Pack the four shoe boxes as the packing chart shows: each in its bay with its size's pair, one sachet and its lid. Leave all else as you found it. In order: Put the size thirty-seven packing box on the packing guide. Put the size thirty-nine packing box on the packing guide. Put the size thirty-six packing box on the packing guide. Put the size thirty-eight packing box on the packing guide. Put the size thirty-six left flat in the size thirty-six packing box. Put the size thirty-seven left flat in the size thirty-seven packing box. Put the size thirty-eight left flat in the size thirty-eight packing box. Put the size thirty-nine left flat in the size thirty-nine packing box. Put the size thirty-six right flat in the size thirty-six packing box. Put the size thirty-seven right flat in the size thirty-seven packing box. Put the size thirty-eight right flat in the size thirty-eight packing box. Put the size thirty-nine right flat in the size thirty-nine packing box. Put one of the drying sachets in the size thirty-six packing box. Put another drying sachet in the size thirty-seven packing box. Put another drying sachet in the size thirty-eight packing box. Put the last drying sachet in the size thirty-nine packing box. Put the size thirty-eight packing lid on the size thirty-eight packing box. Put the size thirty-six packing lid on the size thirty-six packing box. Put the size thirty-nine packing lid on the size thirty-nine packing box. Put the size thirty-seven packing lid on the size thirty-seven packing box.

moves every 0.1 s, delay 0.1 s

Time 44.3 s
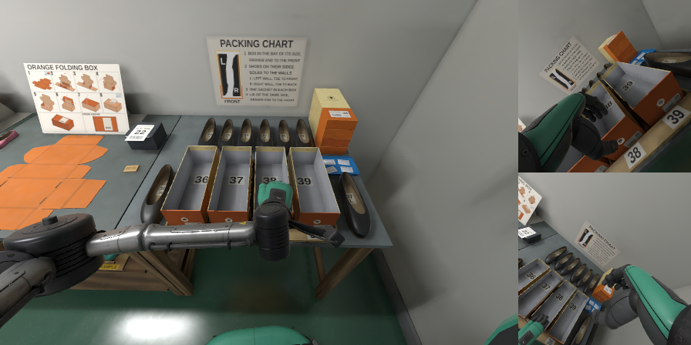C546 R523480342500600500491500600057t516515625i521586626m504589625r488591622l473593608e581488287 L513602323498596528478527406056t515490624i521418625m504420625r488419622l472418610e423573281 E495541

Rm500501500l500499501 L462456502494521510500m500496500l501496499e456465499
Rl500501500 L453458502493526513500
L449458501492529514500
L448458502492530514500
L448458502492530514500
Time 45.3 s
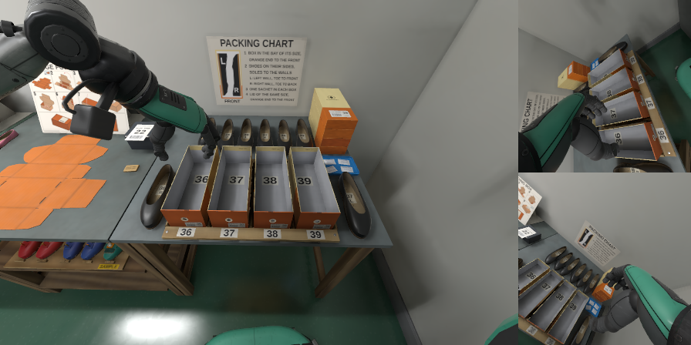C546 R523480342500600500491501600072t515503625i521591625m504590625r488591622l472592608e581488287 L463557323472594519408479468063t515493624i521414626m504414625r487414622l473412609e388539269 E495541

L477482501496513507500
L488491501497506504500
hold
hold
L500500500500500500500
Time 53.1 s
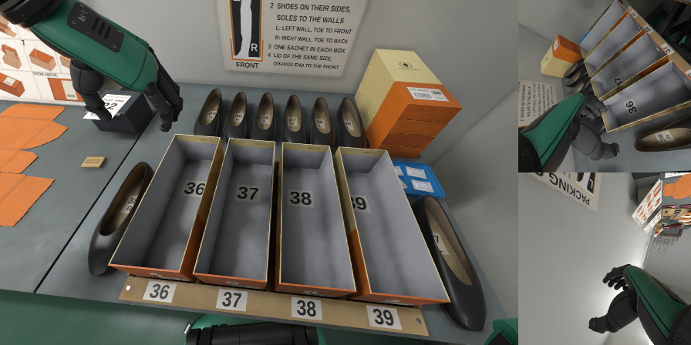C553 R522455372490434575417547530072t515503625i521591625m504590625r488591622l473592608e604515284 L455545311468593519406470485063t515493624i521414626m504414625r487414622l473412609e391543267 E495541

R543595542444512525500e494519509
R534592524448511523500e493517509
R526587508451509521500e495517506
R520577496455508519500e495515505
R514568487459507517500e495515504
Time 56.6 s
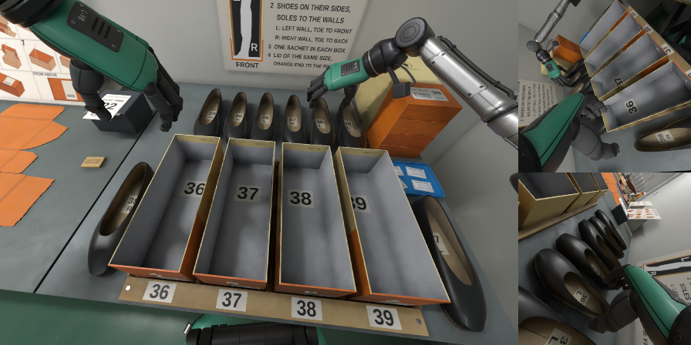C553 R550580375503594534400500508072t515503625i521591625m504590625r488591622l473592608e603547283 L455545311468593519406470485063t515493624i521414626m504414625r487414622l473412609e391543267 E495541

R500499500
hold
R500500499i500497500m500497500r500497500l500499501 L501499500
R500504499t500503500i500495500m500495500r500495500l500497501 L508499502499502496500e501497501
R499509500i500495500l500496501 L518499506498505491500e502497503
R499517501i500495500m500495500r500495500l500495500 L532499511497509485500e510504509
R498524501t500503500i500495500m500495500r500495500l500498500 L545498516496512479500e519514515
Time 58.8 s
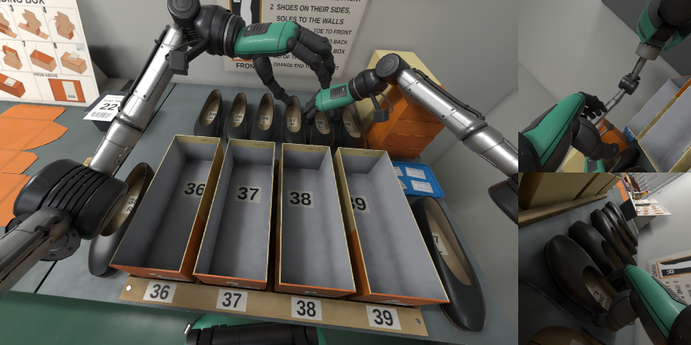C553 R548596375502594533400500508048t515512625i521576625m504574625r487572621l472588610e600553283 L521544332567574490432566533063t515493624i521414626m504414625r487414622l473412609e435562285 E495541

hold
R499498499
R499494499
R500484500
R500472500501501502500
R497459497502502507500
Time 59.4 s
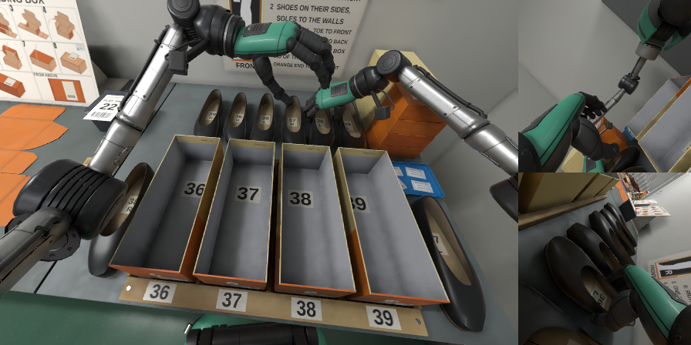C553 R548593375502594533400500507048t516512625i520576625m504573625r487572621l473588610e600552283 L521544332567574490432566532063t515493624i521414626m504414625r487414622l473412609e435562285 E495541

R495449492503503513500t501537490r501497500e514490491
R493446482504504520500e524494479
R490449471505505526500e530499467
R489456462505506527500
R488461458506506525500
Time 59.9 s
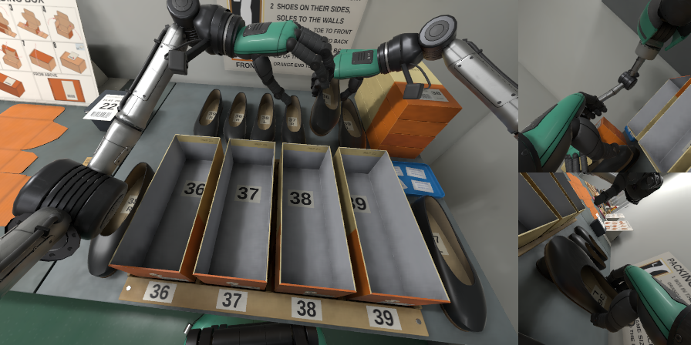C553 R544567368478589540405471513047t516512625i520576625m504573625r488572621l473588610e611549274 L521544332567574490432566532063t515493624i521414626m504414625r487414622l473412609e435562285 E495541

R490473464504504520500
R493483476502502514500t500537491r500495499
R496492489 L500500501
R498498497500500502500
hold
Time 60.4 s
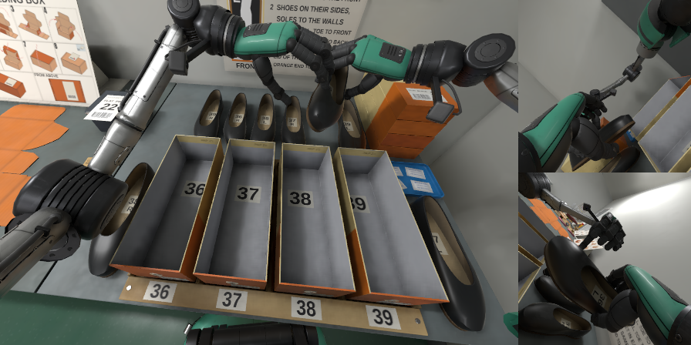C553 R539554353456576548420443516047t516512625i520575625m504573625r488572621l473588610e621547258 L521544333567574490432566532063t515493624i521414626m504414625r487414622l473412609e435562285 E495541

hold
hold
hold
Le492495502
Le484488503
Le480484504
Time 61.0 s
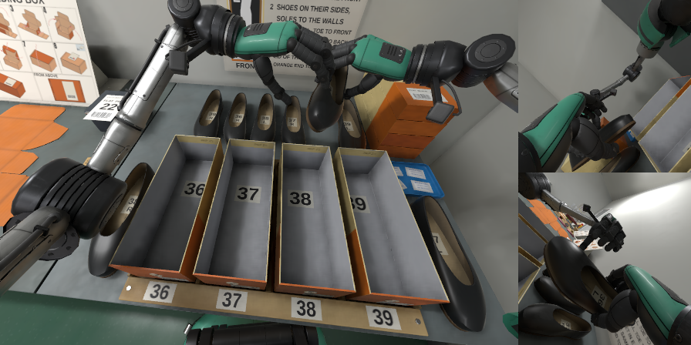C553 R539554353455576548420442516047t515512625i520575625m504573625r488572621l473588610e621547258 L521544332567574490432566533063t515493624i521414626m504414625r487414622l473412609e434560285 E495541

Le481481503
Rt500537490i500479495 Le482481503
Le484479502
Le489486501
hold
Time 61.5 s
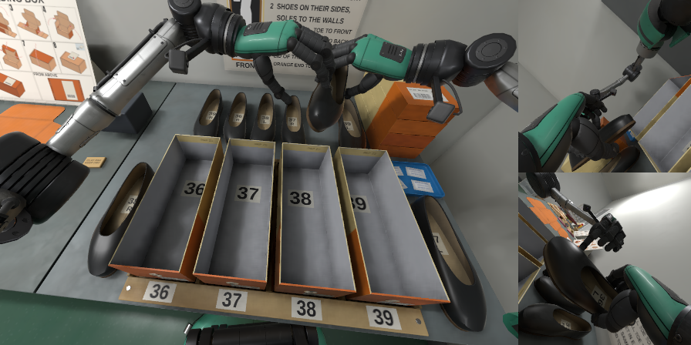C553 R539554353455576548420442516048t515512624i520575625m504573625r488572621l473588610e621547258 L521544332567574490432566533063t515493624i521414626m504414625r487414622l473412609e424550287 E495541

hold
hold
hold
L504504501501502500500t500495500i500504500m500505500r500504500l500505500
L508510501501504500500t500494500r500505500
L516516500501504500500i500504500m500505500l500505500
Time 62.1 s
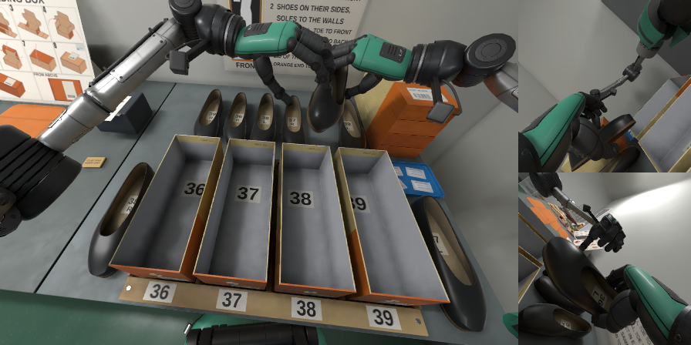C553 R539554353455576548420442516048t514511624i521575625m504573625r488572621l473588610e621547258 L522545333567574490433566534062t515492624i521415626m504415625r487414622l473413609e424549287 E495541

L521518497501503500500t500495500i500505500m500505500r500505500l499505500
L520514496501502500500t500496500i500505500m500505500r500505500l499505500
L514509496t500496500i500505500m500505500r500505500l500505500
L507505497t499496500i500505500m500505500r500505500l500505500
Lt499496500i500505500m500505500r500505500l500505500
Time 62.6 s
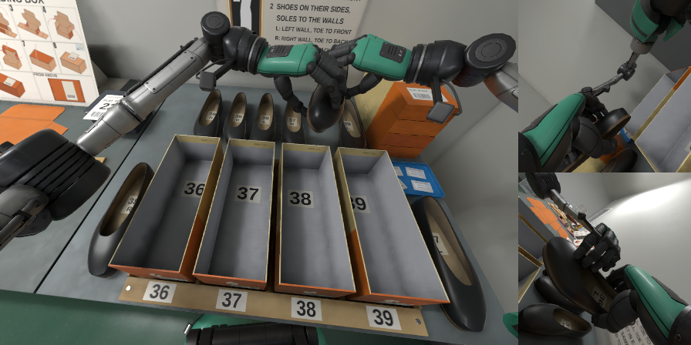C553 R539554353455576548420442516048t514511624i521575625m504573625r488572621l473588610e621547258 L531552332566574487434565538046t516484624i521423626m504423625r488422622l472422609e432552288 E495541

Lt500496500i500506500m500505500r500505500l500505500
L500499500t500496500i500506500m500505500r500506500l500505500
Lt500496500i500506500m500501500r500506500l500505500
Lt500496500i500506500r500506500l500505500
Lt500499500i500501500m500501500r500501500l500505500
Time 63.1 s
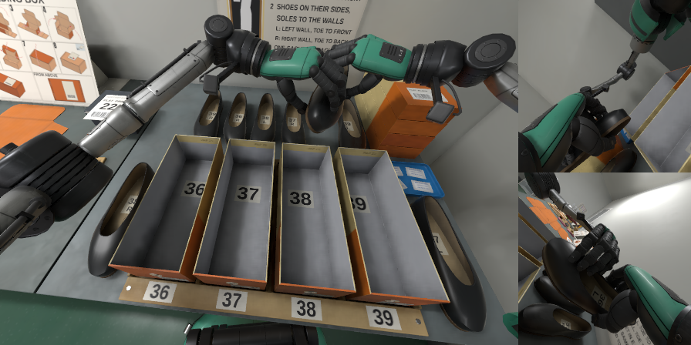C553 R539554353456576548420442516048t514511624i521575625m504573625r488572621l473588610e621547258 L531553331566574488434565538034t515479625i521431626m504429626r488431622l472430609e432552288 E495541

Lt501487497i500507498m500505498r500503499
Lt502474492i500513495m500509497r500505498
L500500500t503465487i499519493m500511496r500506498
Li499518494
Li499519494m501511497l500501500
hold
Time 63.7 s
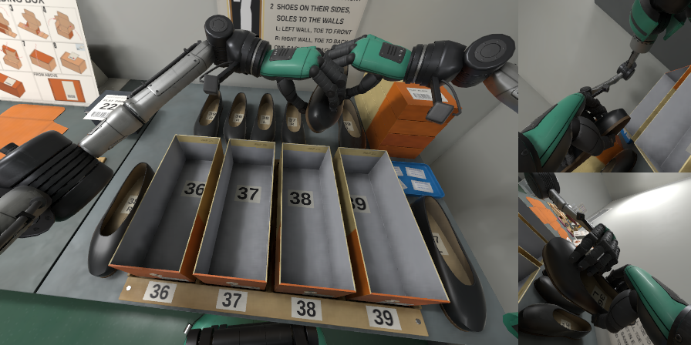C553 R539554353455575548420442516048t515512624i521575625m504573625r488572621l473588610e621547258 L531553331566574488435565538029t516476624i521432625m504430625r487431622l472434609e433552288 E495541

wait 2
R501498499t501529495i500484497m501492498r500497500
Rt500510499i500495499m500497499r500499500
Rt500499500i500501500m500501500r500501500
R501498499t500499500i500501500r500501500
R503495498t500499500i500502500m500502500r500502500l500502499
R506490497t500499500i500502500m500503500r500503500l500503499
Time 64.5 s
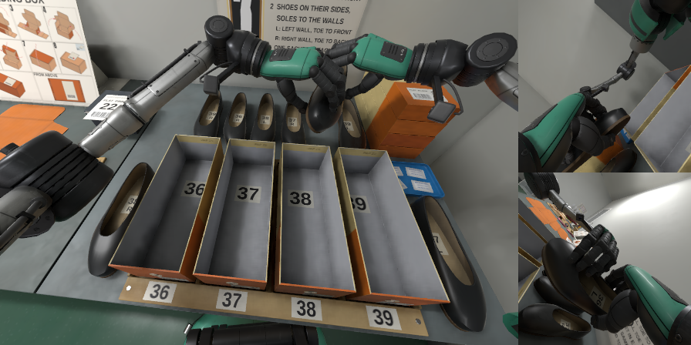C553 R539553353455575548420442516051t515509624i521577625m504575625r488573622l473588610e621547258 L531553331566574488435565538029t516475624i521432625m504431625r487432622l472435609e433552288 E495541

R512483494t500496500i500506500m500507500r500508500l500507498 L498498498500500501500
R518477490t500495500i500508500m500510500r500512500 L494498496500500502500t499468488i500520494r501505499e490495500
R524480481499499497500t500498500l499508497 L483496489500499506500
R527487471499498494500t500501500l500504498 L470493482500497511500
R528497460498498490500l500501499e512435455 L457489475501497515500
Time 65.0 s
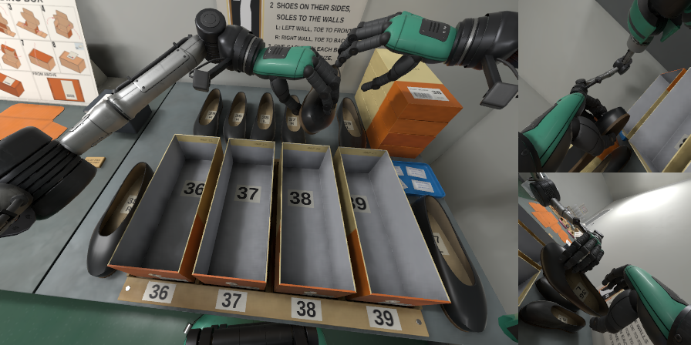C554 R549544347457577547418445516065t515505624i521585625m504585625r488585622l472596607e625539251 L526552328561578488430561537029t517475624i522432625m505431626r487433622l472435609e427550287 E495541

R529506452497497488500t500502500l500498501e504430448 L448489470501497518500
R532511448497497487500l500496502e497450445 L443489467500497520500
R533515447496497486500l500496502e494474446 L443491466500496521500
R534515447496497486500e492490447 L443494467500496522500
R533515446496496486500l500497501e491501448 L443497467500496522500
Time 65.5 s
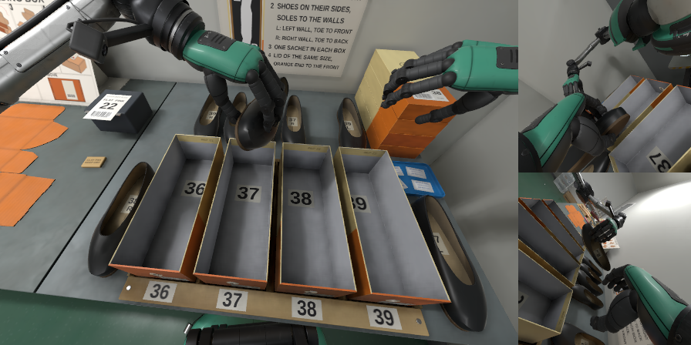C553 R566549321474587542407466514063t515507624i521585625m504586625r488586622l472592608e627512224 L497548312531595493410532531029t517475624i522432625m505431626r488432622l472435609e402540278 E495541

R532515445496496486500l500497501e487504449 L443501466499497522500
R532515446496497486500l500497501e482499450 L443504466499497522500
R531517448496497486500e479502453 L446507468500497521500
R529519451496497487500e480514459 L451508472500497519500t498468488r501506498
R523527462496497489500e484515470 L465510480499497514500
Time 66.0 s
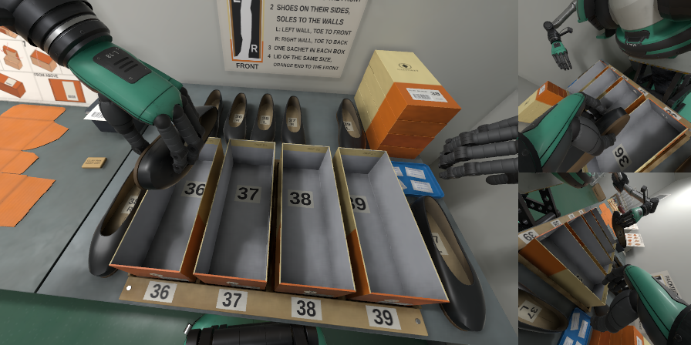C553 R584558293495593537401490509063t515507624i521585625m504586625r488586622l472589609e619512196 L465551294493600494403495525029t517475624i522432625m505431626r488432622l472435609e385531261 E495541

R516534475497498492500 L479508488500499509500
R509540487 L490505495500500505500
R504541496
R501533499
R500522499
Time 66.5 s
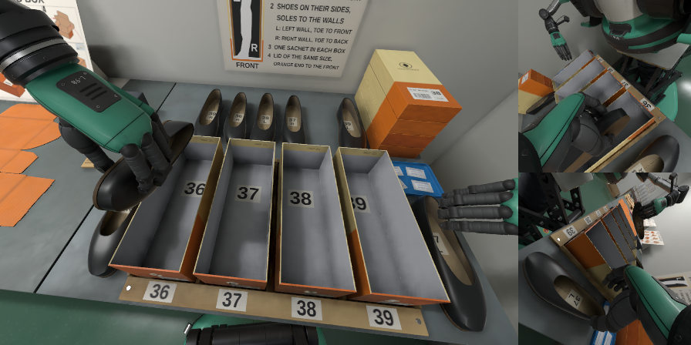C553 R591577283502594534400499507063t515507624i521585625m504586625r488586622l472588609e614516186 L457554289482598493404484523029t515476624i522433625m505430626r488432622l472435609e380529253 E495541

R499511499
hold
hold
hold
R501507500499499500500 L502505501501499502500
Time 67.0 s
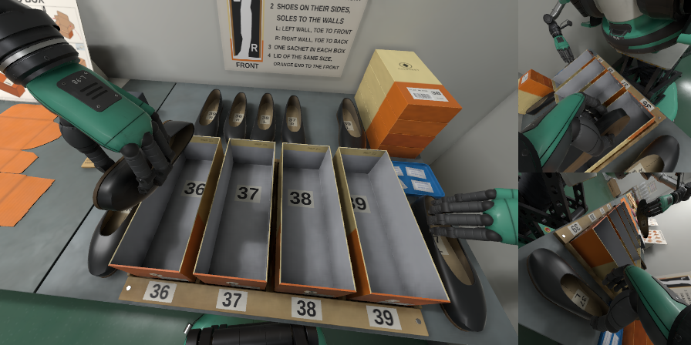C553 R591581283502594534400500507063t515507624i521585625m504586625r488586622l472588609e614516187 L457554289482598493404484523029t515476624i522433625m505430626r488432622l472435609e380529253 E495541

R502515500 L504513502502498505500
R502523500499499500500 L505527501504499507500
R501527500 L504538499505499507500t501468488
R500524500 L502541498506499507500
R499517499 L500539498506499505500
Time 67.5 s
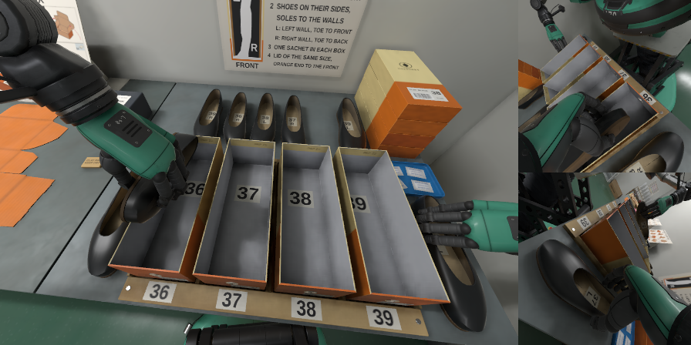C553 R591592283502594533400500506063t515507624i521585625m504586625r488586622l472588609e617517190 L458568290472596498406473519029t515476624i522433625m505430626r488431622l472435609e381532255 E495541

R500509499 L499534498504499503500e498506494
L499528498503499501500
R500500500 L500519499
L500511500501500500500
L500504500
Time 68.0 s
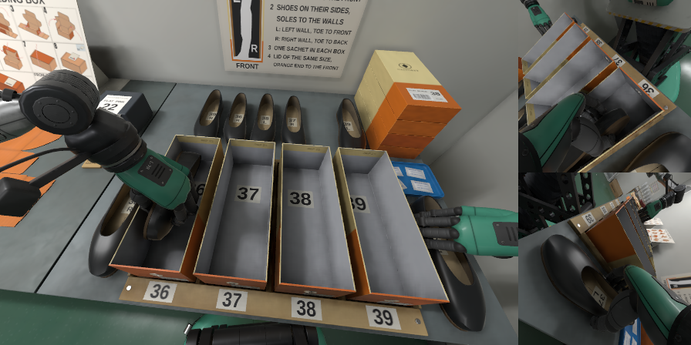C553 R591595283502594533400500506063t515507624i521585625m504586625r488586622l472588609e618518192 L458583290468595502407468516029t515476624i522433625m505430626r488431622l472435609e380536252 E495541

L500500500
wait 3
Rt500502500i500498500m500497500r500497500l500499500 Lt501475493i498515496m500509497r500505499
Rt500505500i500495500m500495500r500495500l500497500 L501498500t500491498i499505499m500503499r500502500
Rm500495500r500495500l500497500 L501497500t500501500i500499500m500499500r500499500l500499500
Rt500499500i500495500m500495500r500495500l500496500 L501495500t500501500m500498500r500498500l500498500
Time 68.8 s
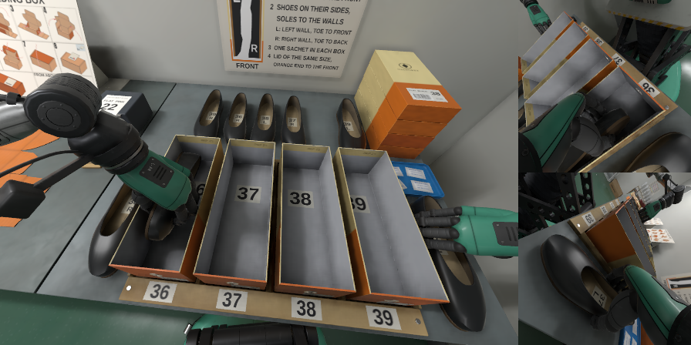C553 R591595283502594533400500506058t515509624i521582625m504582625r488583622l472586610e618518192 L458584290468595503407468516031t515477624i521432626m505430626r488431622l472435609e380537252 E495541

Rt500498500i500495500m500495500r500495500l500497500 L502491500t500501500i501498500m500498500r500498500l500497500
Ri500495500m500495500r500495500l500497500 L502487499t500501500i501498500m500498500r500497500l500497500
Ri501500500m500495500r500495500l500497500 L503483499t500505500i500494500m500495500r500495500l500493500
Rm500495500r500495500l500497500 L504479500t500510499i499488499m500490499r500490499l500487500
Rm500498500r500495500l500497500 L506473501500500499500t500515500i499484499m500485499r500488500l499481500
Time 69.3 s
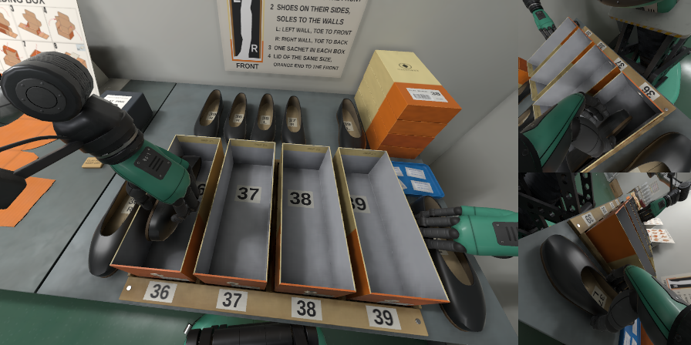C553 R591595283502594533400500506054t515508624i521578626m504576625r488575622l473581610e618518192 L459577290468595503407468516040t515481624i522427626m505425626r488426622l472429609e381535254 E495541

Rt501514499i500492499m500497499l500493500 L510468503499500497500t500510500i499489500m500490499r500489500l500485500
Rt502528496i499484497m500494498 L518465511499501492500r500493500
Rt503539492i499480496m500491497r500495499 L527466519499502487500e514493521
Rt503536492r500494499 L536467527498504482500i500501500e517497525
Rt503538491i499479496m501488497l500496500 L541469532498505478500m499501500e521503527
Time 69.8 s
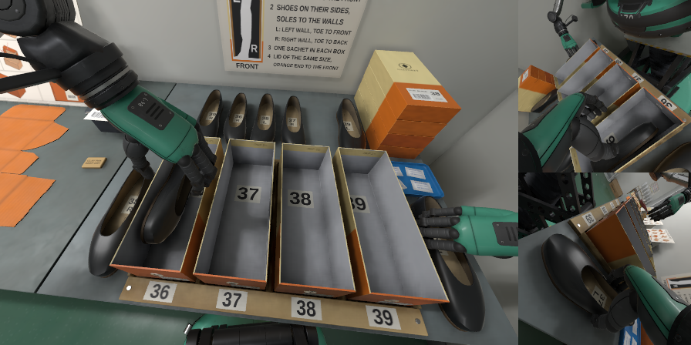C553 R591595283502594533400500506049t515511624i521576625m504574625r487573622l472574610e618518192 L469560296482598502403482519064t515493624i521414626m505414625r488414622l472412609e385532261 E495541

L544471534498505475500e523508526
R500498500t502537491 L544472535498504474500
R500492500i500479495r501494498 L545476537498504474500
R500484500l500498499 L545482539498505473500
R500470500 L545487541498505472500
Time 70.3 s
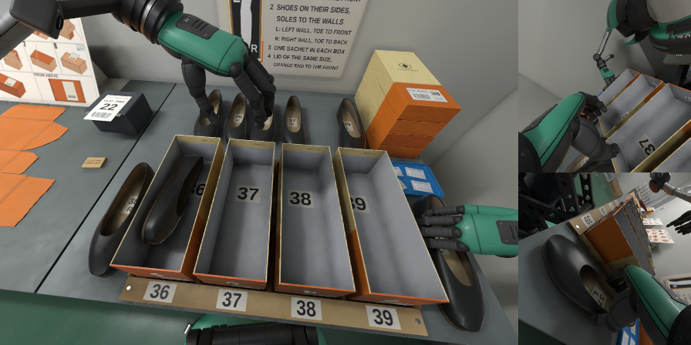C553 R591593283502594533400500506049t516511624i521576626m504574625r488572621l472571610e618517192 L495544315528596497408528527064t515493624i521414625m504414625r488413622l472412609e399536276 E495541

R500457501 L545493541498505471500e542524521
R498448503 L542500535499504475500
R494446507500500502500t500538491r500496499 L537506526499503481500
R486455519501501505500 L527509515500501488500
R478468531502502508500 L516510506500500495500
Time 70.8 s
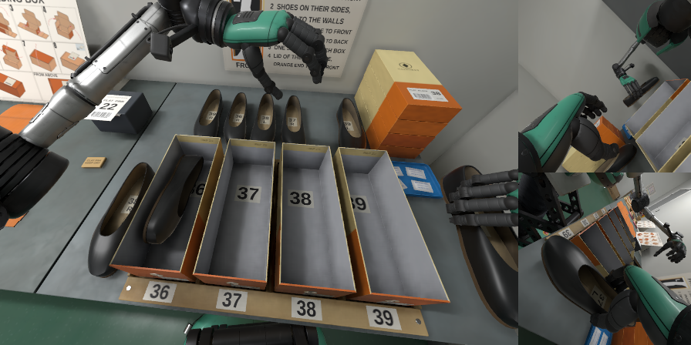C553 R589569285501594534400498506049t516511625i521576626m504574625r488572621l472570609e615516188 L518542332565575490431564533064t515493624i521414625m504414625r488413622l472412609e421547287 E495541

R470480543503502511500 L507507502
R465488550503503513500
R462492553503504514500
R462492554503504514500t499538491l501500500
R462492553504503513500
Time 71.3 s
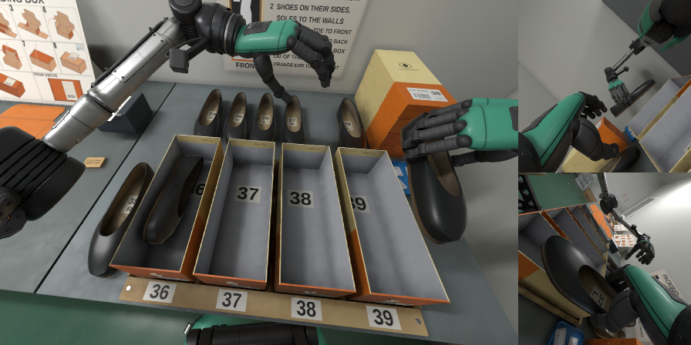C553 R571560310482591538403477511049t516511625i521576626m504574625r488572621l472570609e626520210 L521544333567574490432566532064t515493624i521414625m504414625r488413622l472412609e424550287 E495541

R462493553504503513500
R462493554504504514500
R462493553504504514500
R463493551504504513500
R466494547504504512500
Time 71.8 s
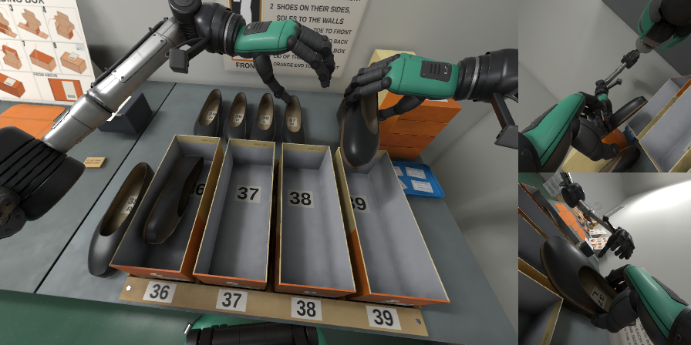C553 R549556339463582544413453515049t515511625i521576626m504574625r488572621l473571609e628528240 L521544333567574490432566532064t515493624i521414625m504414625r488413622l472412609e424550287 E495541

R474495536503503509500
R483497523502502506500
R492498511
R498499503501501501500
hold
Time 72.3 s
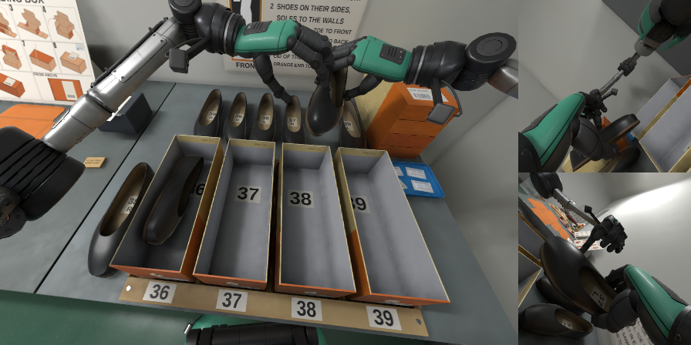C553 R539554353455576547420443516049t515511625i521575626m504574625r488572621l473571609e624533257 L521544333567574490432566532064t515493624i521414625m504414625r488413622l472412609e424550287 E495541

hold
L503506499501502500500t500496500i500503500m500503500r500503500l500502500
Rr500496500l499499500 L507512498503504500500t500494500i500505500m500505500r500505500l500504500
L514518496503504500500i500505500l500504500
L519520495502503500500t500495500i500505500m500505500r500505500l500504500
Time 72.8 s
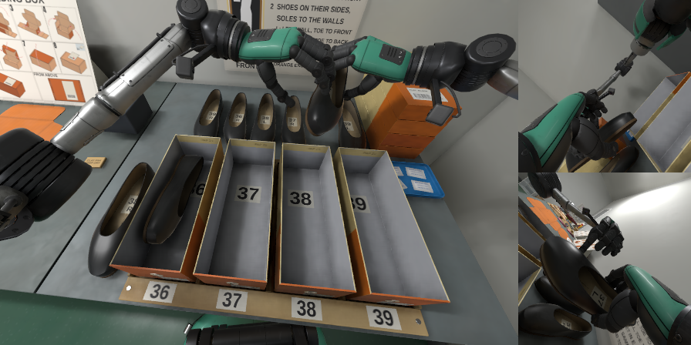C553 R539554353455575548420442516049t515511625i521575626m504574625r488572621l472571609e624533257 L523547332566574490433565537056t515489624i521418625m504418625r488417622l472415610e426550287 E495541

L520517495t500496500i500505500m500505500r500505500l500504500e510505501
L517512496501500500500t500496500i500505500m500505500r500505500l500504500e507502501
Rr500495499l500498500 L510506497t500496500i500505500m500505500r500505500l500504500
Lt500496500i500505500m500505500r500505500l500504500
L500500499t500496500i500505500m500505500r500505500l500504500
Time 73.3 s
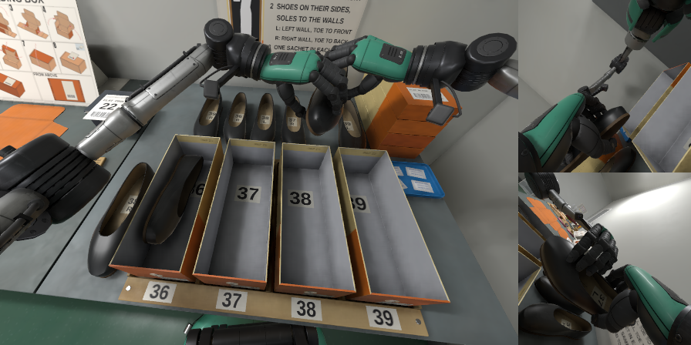C553 R539554353455575548420442516049t515511625i521575626m504574625r487572622l472571609e624533257 L531554331566574490434564539043t515483624i521425625m504425625r488424622l472421609e431553288 E495541

Lt500496500i500505500m500505500r500505500l500504500
Lt500496500i500505500m501500500r500505500l500504500
Lt500496500i500505500m500499500r500505500l500504500
Lt500496500i500501500m500498500r500505500l500504500
Lt500495499i500504499m500502500r500501500l500506500
Lt501481495i499511497m500506498r500503499
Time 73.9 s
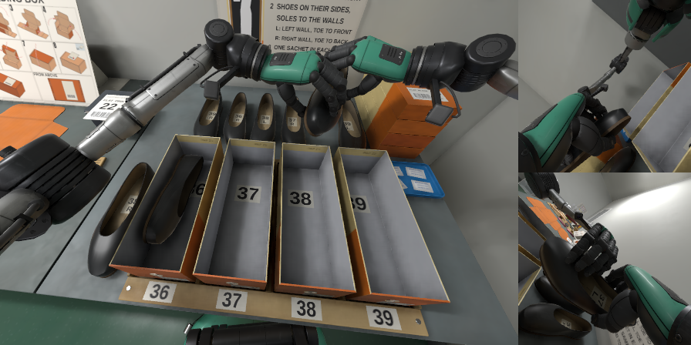C553 R539554353455575548420442516049t515511625i521575626m504574625r487572621l472570609e624533257 L532554330566574490434564539035t515478624i521431626m504427625r488431622l472428609e431553288 E495541

Lt503469490i499518495m500510498r500506498
Lt503467488i499519494m500509497
Lt503467488i500521493m500510497l500502500
Lm501510497l500503500
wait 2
Rt499520497i500489498m500494498r500498500l500499500
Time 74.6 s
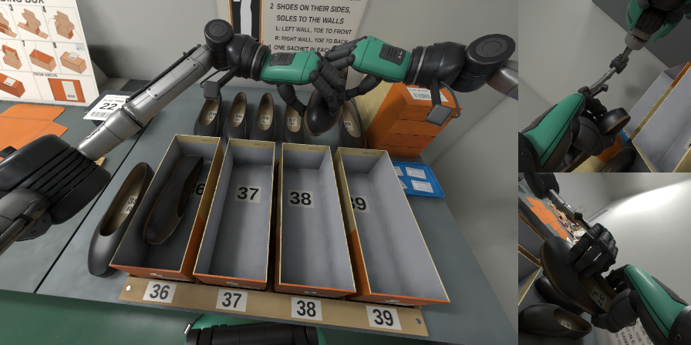C553 R539554353455575548420442516049t515511625i521575626m504574625r487572621l472570609e624533257 L531554330566574490434565539030t516475624i522432625m504430625r487431622l472435610e431553288 E495541

Rt499500500i500499500m500499500r500500501l500501500
R501498499t500499500i500501500m500501500r500501500
Rt500499500i500502500m500502500r500502500l500502500
R503494498t500499500i500503500m500503500r500503499l500503500
R507489497t500498500i500503500m500503500r500504500l500504500
R512481494t500495500i500508500m500509500r500511500l500511500
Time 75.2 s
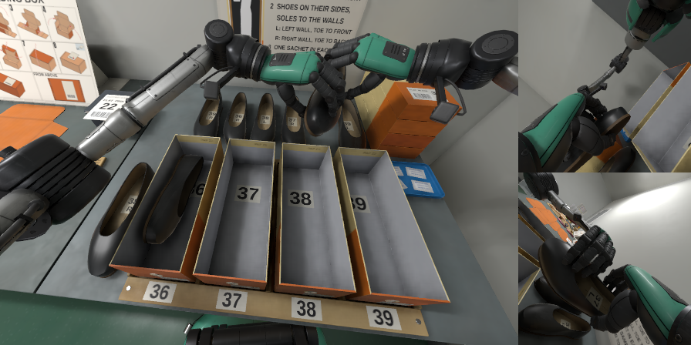C553 R540552352455575548420442516055t515507624i521578626m504576625r487575621l472573609e624533256 L531554331566574490434564539030t517476624i522432625m505430625r487432622l472435610e431553288 E495541

R517476492t500497500m500509500r500511500l500515500 L498498497500500501500
R516477493t500501500 L491495490500499505500
R512483495 L483492481501498511500
R504491498 L472489470501497518500t499470489i498519494m500508497r501505499
R497499502500500498500t500502500 L464486461500496523500t500467487i498521493m500509497
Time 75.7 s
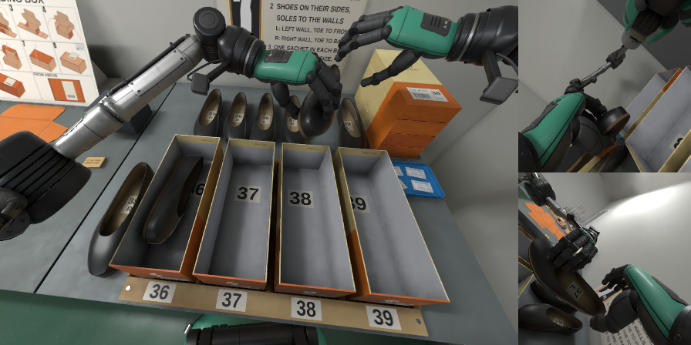C553 R547542350455575548420442516064t515506625i521585626m504585625r487586621l472588609e626530251 L526553325557582491426556537030t517476624i522432625m505430625r487432622l472435610e425551287 E495541

R485509509499498493500 L459487456499495525500e457465489
R473516518497497488500 L458490454499495527500r501506498e462462487
R462523527496497483500e477499550 L458495454500495528500t500467488e469465486
R454529532495496479500e466495559 L460500455500495528500e476470486
R450531534495496477500e455493562 L463505457499495526500e481475487
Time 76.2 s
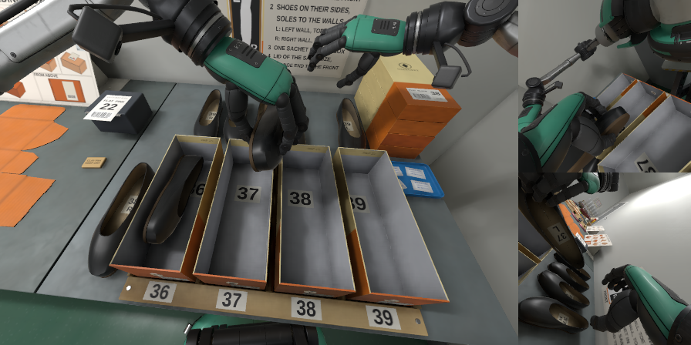C553 R535551359470585542409461514063t515508625i521585626m504585625r487586621l472588609e620531266 L503550301513599494405514529030t517475624i521431625m504430625r488433622l472435610e404534281 E495541

R449532534496496478500e447491558 L467508462499496523500
R452533532497496480500 L476510473499497517500
R457535529497497483500 L486508485500498510500
R466537523498498488500 L495504493500500505500
R475537516500499494500
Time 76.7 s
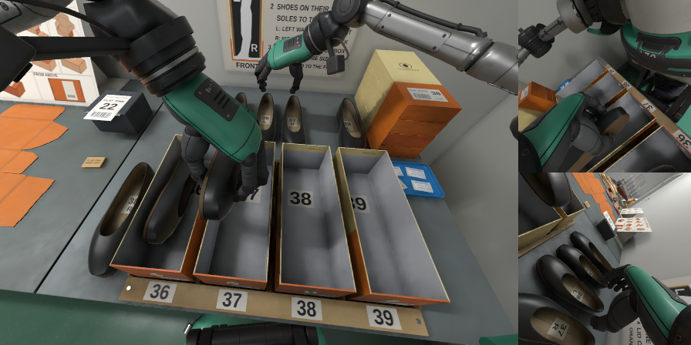C553 R511570375500594534400497509063t515508625i521585626m504585625r487586621l472588609e592528294 L489554286482598494404484523030t516475624i521431625m504430625r488432622l472435610e397526275 E495541

R484529509501500498500
R491520505
R496510502 Lt499467488m500510497r501505498
hold
R500500500
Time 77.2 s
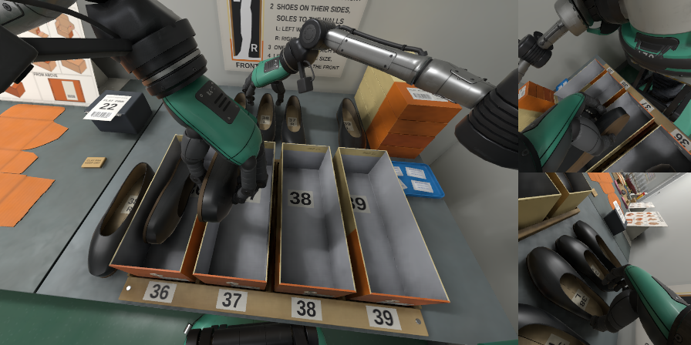C553 R504581379503594534400500508063t515508625i521585626m504585625r487586621l472588609e580533299 L489554286481598493404483523030t515475624i521432625m504430625r488432622l472435610e398526275 E495541

hold
R500501500 L500501500
R501506500500499500500 L501508499502499502500
R502514500e499503501 L502518498504499505500
R501523500 L503530498505499507500
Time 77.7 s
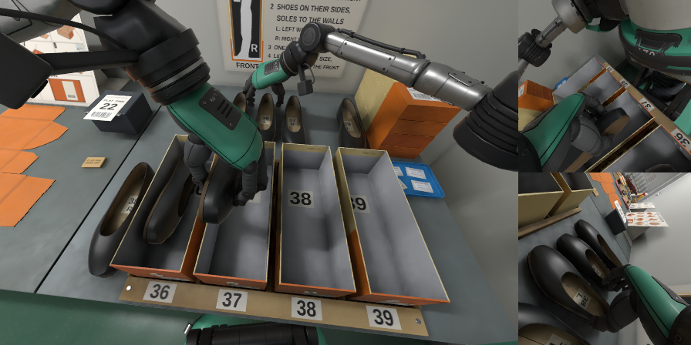C553 R504583379502594534400500508063t515508625i521585626m504585625r487586621l472588609e580534299 L489557286479598495404481522030t515475624i521432625m504430625r488431621l472435610e398526275 E495541

R501528500 L503538498505499507500
R501526499 L502540498505499506500e504507503
R500518499 L501538498505499505500
R500509499 L499532498505499503500
L499526498
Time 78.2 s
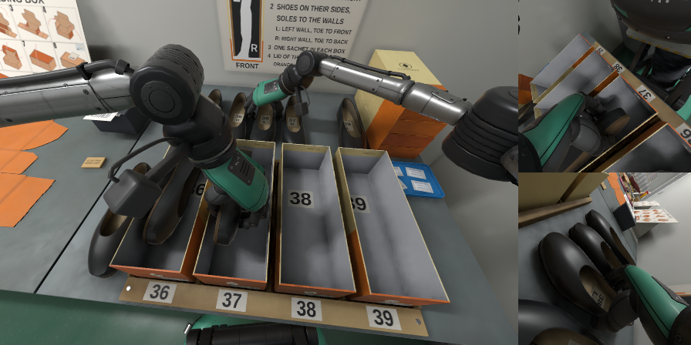C553 R505595379502594534400500507063t515508625i521585626m504585625r487586621l472588609e579538298 L489577285468595502407468519030t514475624i521432625m504430625r488431621l472435610e400530278 E495541

L499518500502499500500
L500510500
L500503500
Rm500501500
hold
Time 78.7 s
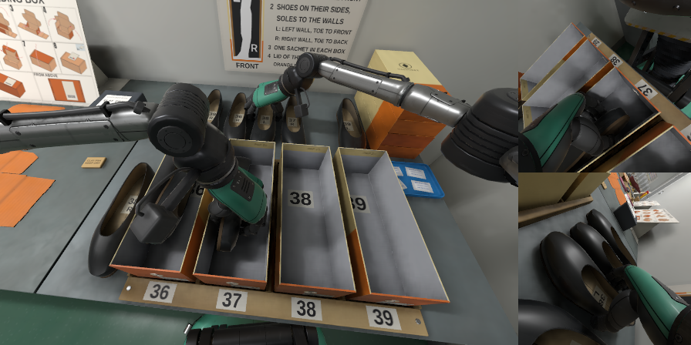C553 R505596379502594534400500507063t515508625i521586626m504585625r487586621l472588609e579539298 L489584285468595504407467517030t514476624i521432625m504430625r488431621l472435610e400534277 E495541

hold
Rt500504500i500496500m500495500r500495500l500494500 Lt501483495i500510497m500505498r500503499
L501499499t501500500i500501500m500501500r500501500
Rt500505500i500496500m500495500r500495500l500495500 L501497499t500501500i500499500m500499500r500499500l500499500
Rt500499500i500495500m500495500r500495500l500495500 L502495500t500501500i500498500m500498500r500498500l500498500
Rm500495500r500495500l500495500 L502491500t500501500i500498500m500497500r500497500l500497500
Ri500495500m500495500r500495500l500495500 L502487499t500502500i500497500m500497500r500497500l500496500
